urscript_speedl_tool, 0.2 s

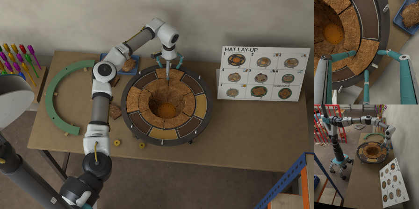R 23 1621 1070, 0 100 0, 11 0 99, 81, tips 0 -46 199, 41 24 200, -41 24 199. Base. Camera 1748, -2 88 47, 100 2 0

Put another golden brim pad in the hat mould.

speedl(in_tool([-0.004, -0.004, -0.054, 0.00, 0.00, 0.00]), a=5)
rq_move(139)
set_thumb([0.000, 0.000, 0.000])
set_index([0.000, 0.000, 0.000])
set_middle([0.000, 0.000, 0.000])
set_base([0.000, 0.000, 0.00])
